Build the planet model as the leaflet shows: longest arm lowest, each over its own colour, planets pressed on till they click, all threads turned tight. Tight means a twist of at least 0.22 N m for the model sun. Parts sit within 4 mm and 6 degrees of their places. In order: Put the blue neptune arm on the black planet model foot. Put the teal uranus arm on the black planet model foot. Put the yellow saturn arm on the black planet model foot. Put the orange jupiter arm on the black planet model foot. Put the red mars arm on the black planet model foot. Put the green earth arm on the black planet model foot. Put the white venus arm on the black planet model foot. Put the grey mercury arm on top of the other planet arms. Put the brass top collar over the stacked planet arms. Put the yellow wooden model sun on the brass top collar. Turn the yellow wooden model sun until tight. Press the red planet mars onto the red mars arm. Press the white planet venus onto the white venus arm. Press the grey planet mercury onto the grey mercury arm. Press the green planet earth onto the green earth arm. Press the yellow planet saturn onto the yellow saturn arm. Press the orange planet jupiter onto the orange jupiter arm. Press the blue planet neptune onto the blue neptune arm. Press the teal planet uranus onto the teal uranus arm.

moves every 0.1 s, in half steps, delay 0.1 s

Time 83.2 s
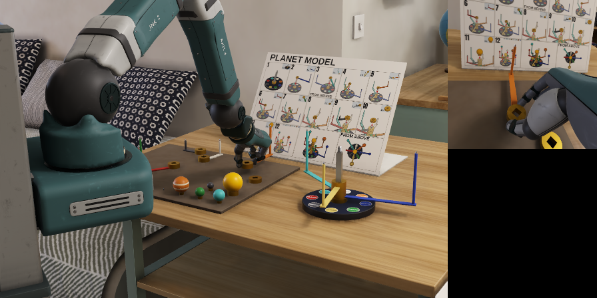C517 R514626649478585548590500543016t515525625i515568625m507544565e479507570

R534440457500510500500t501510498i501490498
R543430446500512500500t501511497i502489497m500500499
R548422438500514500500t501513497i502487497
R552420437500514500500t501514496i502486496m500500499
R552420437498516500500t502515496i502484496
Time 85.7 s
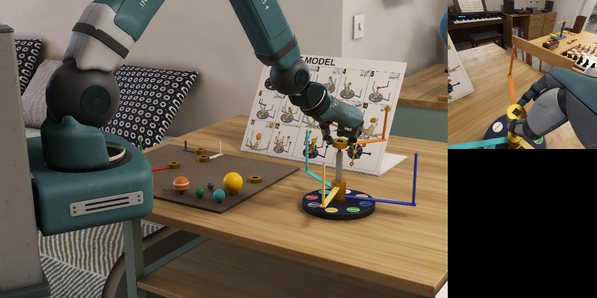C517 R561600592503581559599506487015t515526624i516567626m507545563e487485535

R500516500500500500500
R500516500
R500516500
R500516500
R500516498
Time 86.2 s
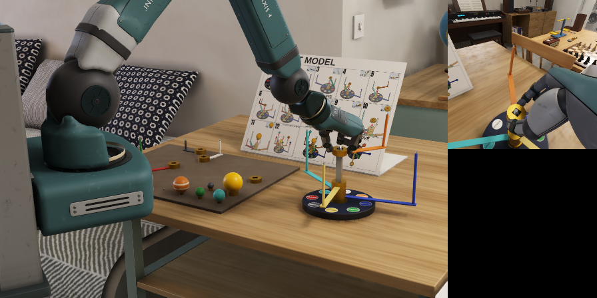C517 R561605593503581559599506487015t515526624i516567626m507545563e490488537

hold
hold
hold
R498520500
R498538500
R500552498
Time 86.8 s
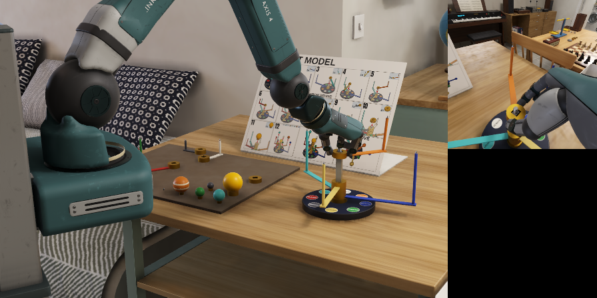C517 R561606592504581559599505487016t516526624i516566626m507545563e491489538

R500552498
R498544498
R500536498
R500522498
hold
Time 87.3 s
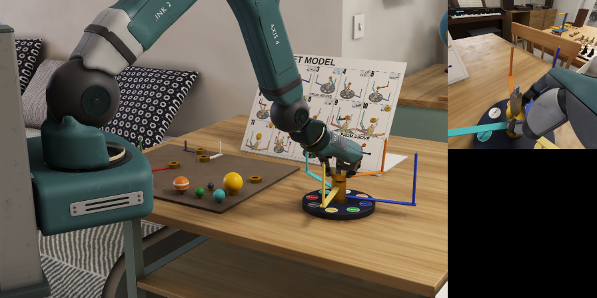C517 R561619593503581559599506487016t516525624i516566626m507545563e498498542

R498502498
hold
Rt500512497i501489497
Rt500504499i500496499
Rt500499500i500501500
Rt500497500i500503500
Rt500495500i501505500
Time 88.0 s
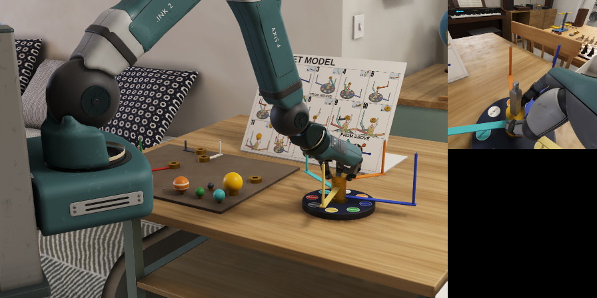C517 R561619592503581559599506487018t517524624i516568626m507545563e498498542

Rt499489500i500512500m500499505
Rt499492500i499510500m500499506
Rt499496500i499506500m500500507
Rm500500506
Rm500500505
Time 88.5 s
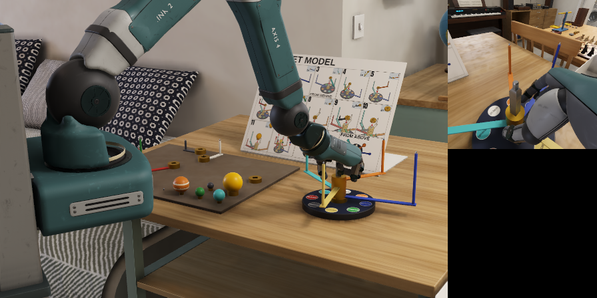C517 R561620592503581559599506487032t515515624i515578626m507544570e498498542

Rm500499504
hold
R500494500
R500472500
R500448500
R500424500
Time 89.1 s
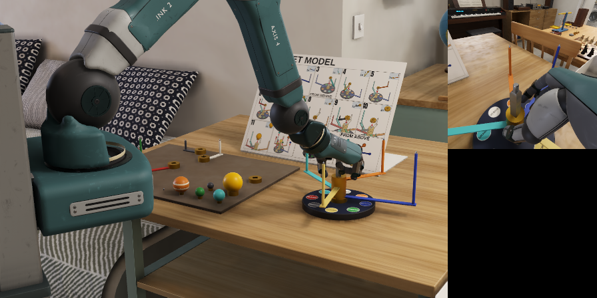C517 R561617592503581559599506487031t515515624i515578626m507543574e497496542

R498412500
R494422503
R487440511500496500500
R476470522498492500500
R465494531498488500500
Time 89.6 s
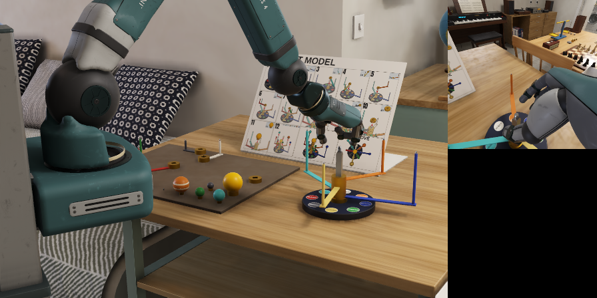C517 R559598593503581559599506488031t515515624i515578626m507543574e486484535

R458508536498488500500
R454512538498486500500
R445516547498484500500
R434520554498480500500
R424524563496476498500
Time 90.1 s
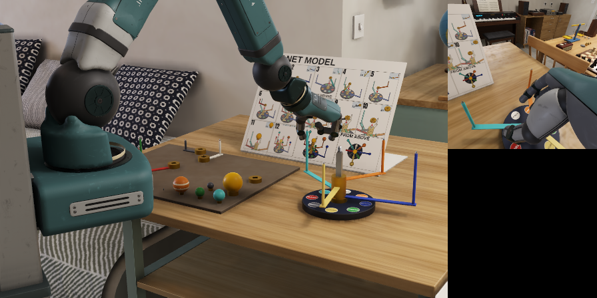C517 R548599602496582557600505499031t515515624i515578626m507543574e482484539

R417526568496474498500
R415526570498474498500
R413526572498474498500
R411526572496474498500
R411526572496474498500
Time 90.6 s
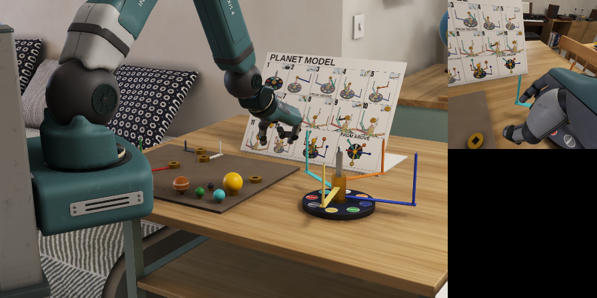C517 R525607621484584552597503524031t515515624i515578626m507543574e477488551

R410526574498474498500
R410526574498474498500
R411524572498474498500
R411524572496474498500
R411526572498474498500
